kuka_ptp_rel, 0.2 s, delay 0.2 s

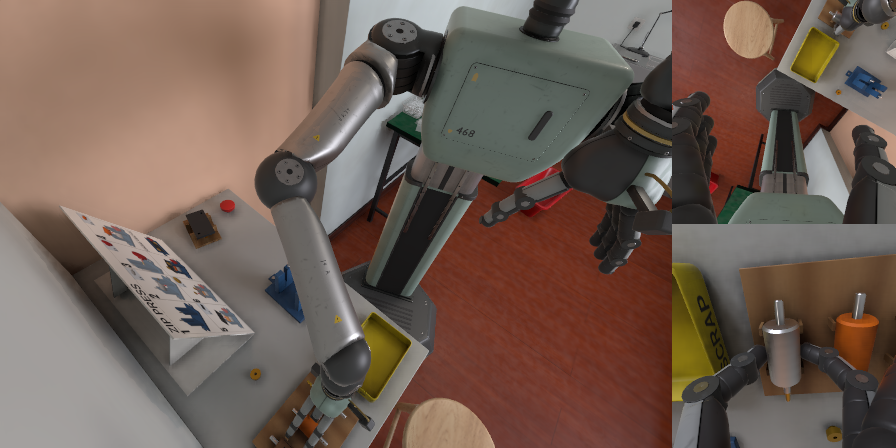R joints 73 21 -106 67 -63 -6 160, 573 -157 774, 0 1 -100, 92 -39 0, 28, tips 0 -24 145, 23 103 129, 0 22 146, -23 99 132. L joints 137 19 -97 108 -84 45 -91, 409 40 1276, 0 0 -100, 0 -100 0, 126, tips 0 76 145, 23 -74 147, 0 -74 147, -23 -74 147. Torso joints 802. Base. Camera 746 -194 1560, -65 -9 -75, -28 95 13

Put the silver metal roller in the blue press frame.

R: PTP_REL {A1 1.59, A2 2.56, A3 1.40, A4 4.87, A5 -2.35, A6 -0.76, A7 1.97}
R: GRIP(11.0)
R: SET_index({index_x 0.0, index_y -4.2, index_z 3.1})
R: SET_ring({ring_x 0.0, ring_y -3.3, ring_z 2.8})
L: PTP_REL {A1 0.01, A2 0.00, A3 0.04, A4 0.05, A5 0.00, A6 0.01, A7 0.06}
